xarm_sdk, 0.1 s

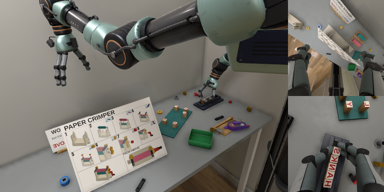R 210 -549 854, 31 33 -89, 93 -31 22, 13, tips 0 -15 146, 12 12 145, -12 17 147. L 639 40 1239, 0 0 -100, 0 -100 0, 126, tips 0 75 145, 12 -74 147, -12 -74 147. Base. Camera 132 526 1472, 37 -79 -48, -92 -38 -9
right.set_servo_cartesian([210.2, -548.7, 854.0, 166.4, -23.7, 77.3])
right.set_gripper_position(85)
right.move_thumb(0.0, -15.3, 145.6)
right.move_index(11.5, 11.7, 145.3)
right.move_middle(-11.5, 17.3, 147.0)
left.set_servo_cartesian([638.8, 39.5, 1238.7, -179.9, 0.1, 0.0])
left.set_gripper_position(850)
left.move_thumb(0.0, 75.1, 145.4)
left.move_index(11.5, -74.1, 146.5)
left.move_middle(-11.5, -74.1, 146.5)
base.move(0.0, 0.0, 0.0)

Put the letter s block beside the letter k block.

right.set_servo_cartesian([209.6, -549.2, 851.1, 166.4, -23.7, 77.3])
right.set_gripper_position(0)
right.move_thumb(0.0, -13.3, 145.0)
right.move_index(11.5, 12.8, 145.7)
right.move_middle(-11.5, 12.8, 145.6)
left.set_servo_cartesian([638.6, 39.5, 1238.9, -179.9, 0.1, 0.0])
base.move(0.0, 0.1, 0.0)
